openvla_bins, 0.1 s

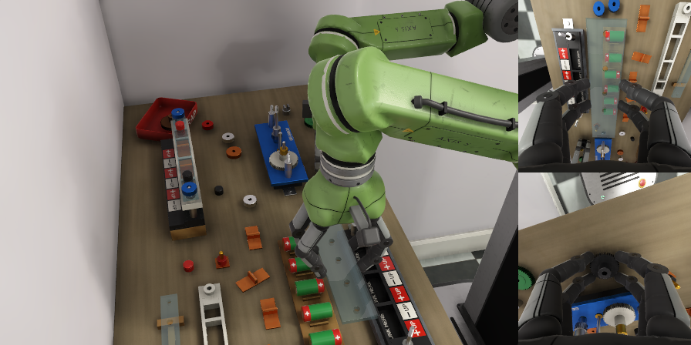R 137 -26 1027, 3 76 65, -8 65 -75, 29, tips 19 -23 146, 18 22 147, -18 23 146, -18 -22 146. L 103 109 680, 4 75 66, -98 14 -10, 38, tips 18 27 146, 18 -27 146, -18 -27 146, -18 27 146. Base. Camera 683, -3 -75 -66

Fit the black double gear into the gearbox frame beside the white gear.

128 128 128 128 128 128 21 128 129 128 128 127 128 128 127 128 128 129 128 128 128 128 128 128 128 47 128 128 128 128 128 128 128 128 128 128 128 128 128 128 128
